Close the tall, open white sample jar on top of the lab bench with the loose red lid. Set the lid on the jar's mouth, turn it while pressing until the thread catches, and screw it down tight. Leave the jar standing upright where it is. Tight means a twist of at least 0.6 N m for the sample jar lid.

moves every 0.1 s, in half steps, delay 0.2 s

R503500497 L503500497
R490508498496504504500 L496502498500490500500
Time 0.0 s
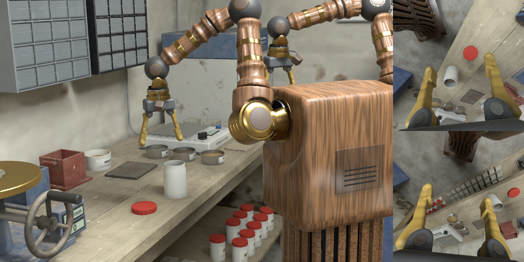C514 R562576667500600500406501465100e638506660 L470601627501600499406501465100e535505618

R473526501490510507500 L489512505500472500500
R449550504480520514500 L481522512500450500500
R430568508473528518500 L474532519500430500500
R418580509465534522500 L470538520501418501500e463558584
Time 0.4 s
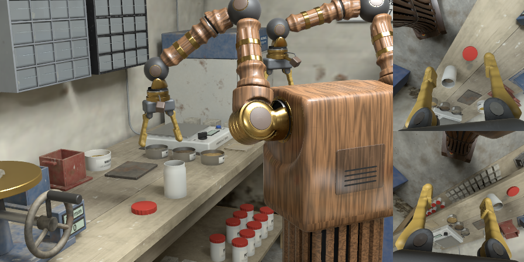C514 R559580667497600496405496470100e635508663 L469603628502600499412501453100e533507621

R415584509462536524500 L470542520501412501500
R412586509461538526500 L471544519500410503500
R412586509460540527500e455598592 L471544519500410500500
R411586507458542528500e457608592 L474544516500410500500
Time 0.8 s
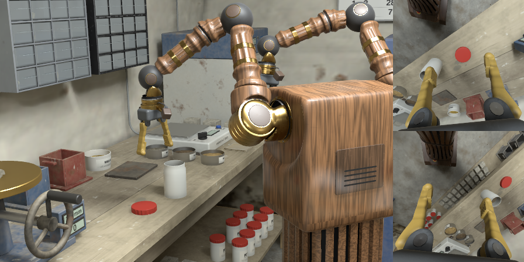C514 R546592669485597479402482488100e629514670 L464609631502600500439501421100e530512629

R411586507457544530500e463618589 L475544515500410500500
R412582509457546530500e469626584 L478546515500410503500
R416580507457546530500 L478546512500410503500
R420576509457546530500 L480546514500410503500
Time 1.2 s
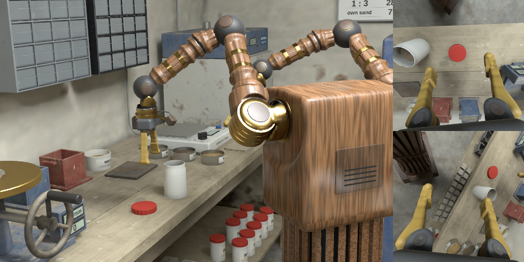C514 R531606670464586463407468518100e623527683 L460616635502600500487501401100e525520638

R423574509455546531500 L481546512500410500500e477574552
R426570506455546531500 L484548509500410500500e479576550
R430566508454546530500 L486548508500410500500e480576546
R436560505454546530500 L487548507501410501500e482572542
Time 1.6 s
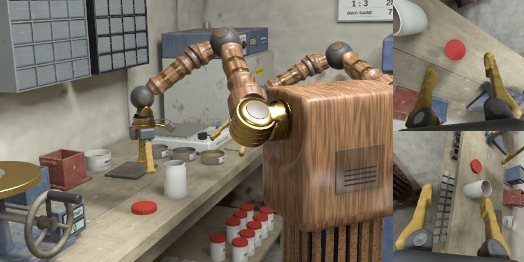C514 R518619672440567456421462549100e620546693 L456624638501600500538500408100e522529645

R440558507455546528500 L489550505501410501500e483572538
R445554505457546530500 L490550504501410501500e486570535
R447552505457546530500 L491552503500410500500
R453548506455546531500 L491552503500410500500
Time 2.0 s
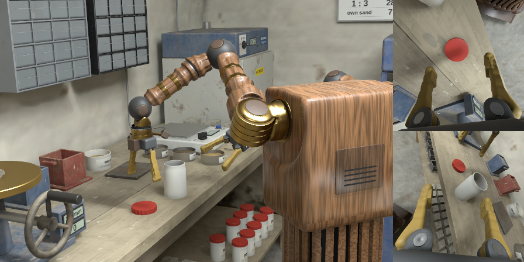C514 R507630673420544459443468576100e620571700 L454633639500600500580500439100e519538651

R456544506454546530500 L494552503500412500500
R464540506458544528500 L497550500500416500500e489564524
R472534505462540524500 L499544499500424500500e492562521
R480528505470534520500 L500536497500438500500
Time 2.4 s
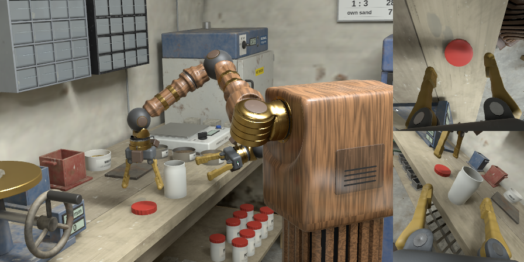C514 R498638674406521473469483594100e623602697 L453642640500600500599500487100e516546654

R487520504474526516500 L500528497500452500500
R493512501484518512500 L500518497500468500500
hold
hold
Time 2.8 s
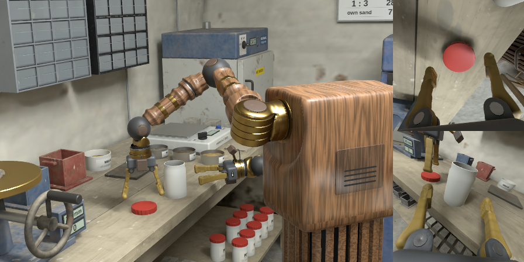C514 R494643675401507488488498599100e625627684 L452648641500600500598500522100e515553656

hold
hold
hold
hold
L502498496
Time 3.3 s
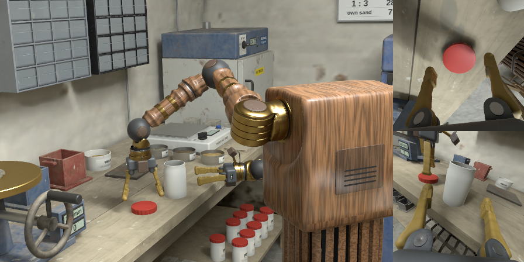C514 R494643676401504491491500600100e625632680 L452649641500600500596500527100e515554657

R503496494 L502496493
hold
hold
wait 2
R478500494 L504510496
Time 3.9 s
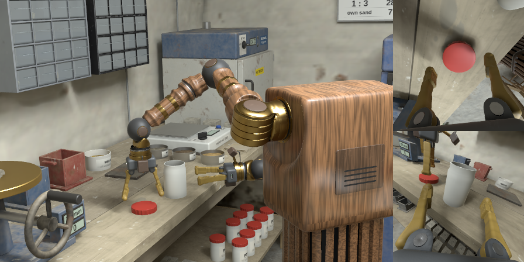C514 R494643675401504491491500600100e625632680 L452649640500600500596500527100e515553657

R452504493 L506522495
R427506489 L507536493
R418506489 L506540495501502501500
R424502489 L504536496
R438500490 L503530497e495540510
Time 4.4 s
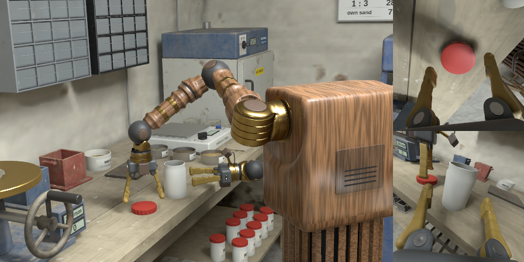C514 R488644675401504491491500600100e618632677 L453652640500600499596500527100e514555657

R455498490 L502522496500500500500
R472498493 L502514496
R487498495 L502508496
hold
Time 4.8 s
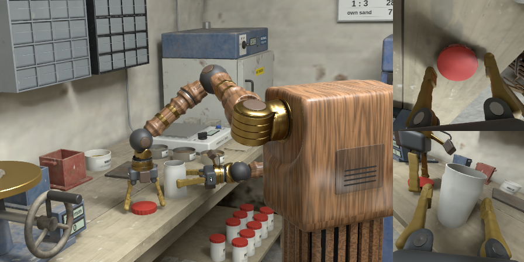C514 R475645673401504491491500600100e605629670 L453658640500600500597500526100e513559658

hold
R502496496500500500465 L501498499500500500475
hold
hold
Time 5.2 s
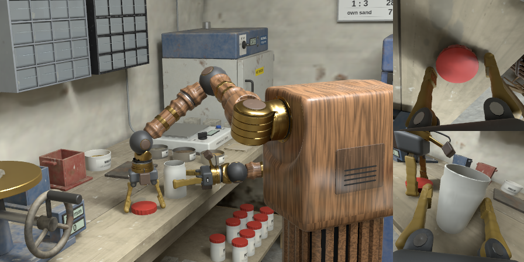C514 R474645673401504491491500600100e604629670 L453658640500600500597500526100e513559658

R503498497 L502498496
hold
hold
R503498497500500500491 L502498496500500500495
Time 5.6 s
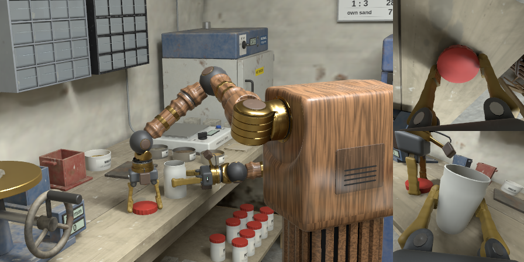C514 R474644673401504491491500600072e604629670 L453658640500600499597500526079e513559658

hold
hold
hold
hold
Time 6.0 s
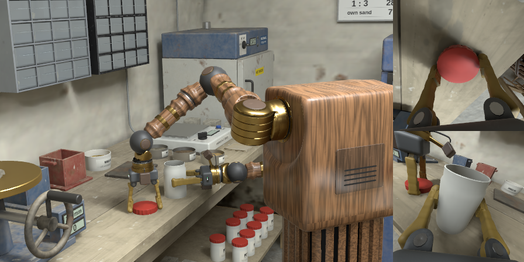C514 R474644673401504491491500600072e604629669 L454658640500600499597500526079e513559658

Le487500495
Le467468479
Le449442463
Le437432450
L500498497e434438444
Le435450443
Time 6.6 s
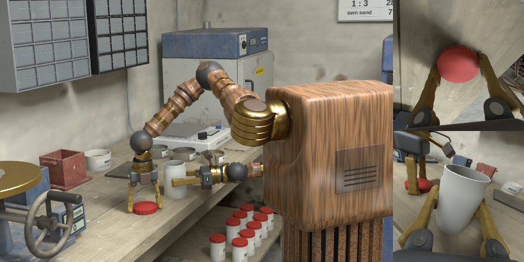C514 R474644673401504491491500600072e604629670 L454658640500600499597500526079e509553654

Le440464444
Le445476450
Le452490457
Le459496465
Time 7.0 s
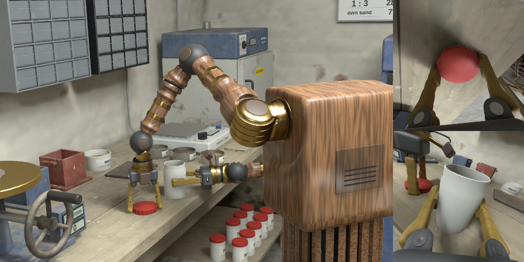C514 R474644673401504491491500600072e604629670 L454658640500600499597500526079e497540642

Le466502469
L500496497e471504475
L500476497
L500450497
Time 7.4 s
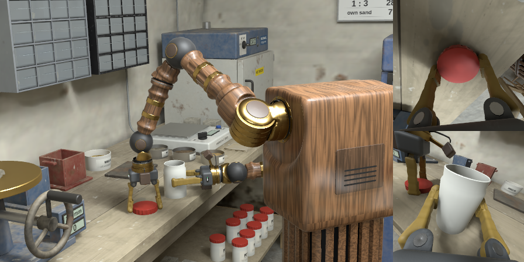C514 R474644673401504491491500600072e604629669 L454658640500600499597500526079e488534631

L503418500500494500500
L507394504500488500500
L514382515500482500500
L520380525500478500500
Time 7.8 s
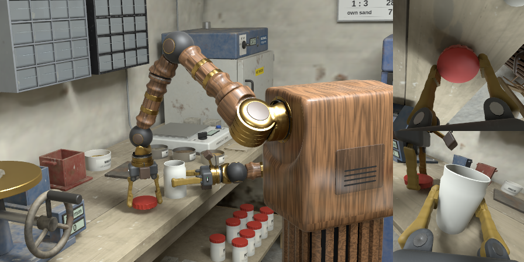C514 R474644673401504491491500600072e604629669 L454652640500600500596500526079e488529626

L531386539500476500500
L539396554500472500500e596482541
L549416569500468500500
L558438583500466500500
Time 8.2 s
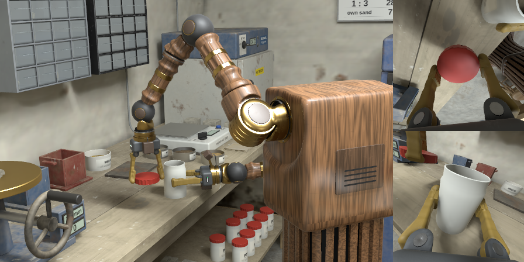C514 R474644673401504491491500600072e604629669 L457633644500600500593500538079e504518626

L566468591500464500500
L571492596501464499500
L564514586501466499500
L553526571501470499500
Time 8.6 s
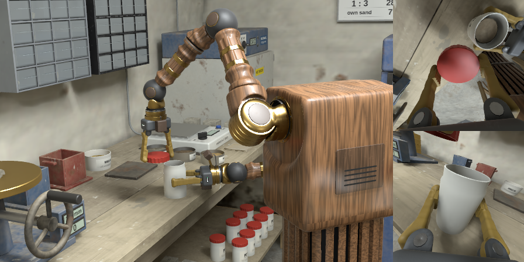C514 R474644673400504491491500600072e604629669 L465621657499600499584501555079e521516632

L538532549
L526530533
L514520517
hold
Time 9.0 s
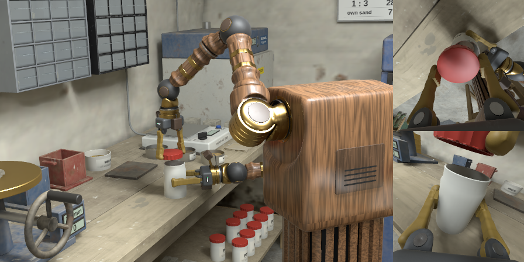C514 R474644673400504491491500600072e604629669 L475624671500600499573501568079e530521640

hold
hold
hold
L503502497
